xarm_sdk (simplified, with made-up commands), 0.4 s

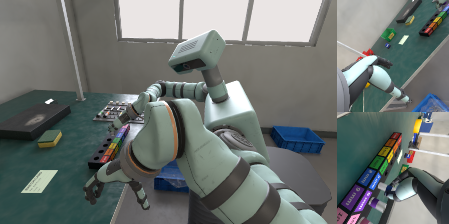R 600 9 64, 71 -30 -64, 35 94 -5, 5, tips 14 27 104, 13 52 105, 5 38 52. L 355 434 193, 0 0 -100, -100 0 0, 81, tips 13 10 103, 18 -89 104, 3 -90 105. Base. Camera 224 648 494, 17 -88 -44, -98 -19 1
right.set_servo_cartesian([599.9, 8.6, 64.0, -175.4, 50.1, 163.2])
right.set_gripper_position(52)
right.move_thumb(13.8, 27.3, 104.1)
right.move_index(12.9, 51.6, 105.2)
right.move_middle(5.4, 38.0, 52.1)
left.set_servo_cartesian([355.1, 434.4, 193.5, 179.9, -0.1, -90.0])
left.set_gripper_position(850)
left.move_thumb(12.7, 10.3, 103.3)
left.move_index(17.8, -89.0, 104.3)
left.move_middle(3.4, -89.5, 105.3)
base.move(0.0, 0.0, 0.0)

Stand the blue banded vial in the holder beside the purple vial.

right.set_servo_cartesian([599.9, 8.9, 46.9, -175.5, 50.1, 163.1])
right.set_gripper_position(0)
right.move_thumb(15.3, 42.1, 99.1)
right.move_index(15.2, 36.4, 100.0)
right.move_middle(5.4, 38.1, 52.1)
left.set_servo_cartesian([355.2, 434.3, 193.5, 179.9, -0.1, -90.0])
base.move(0.0, -0.1, 0.0)
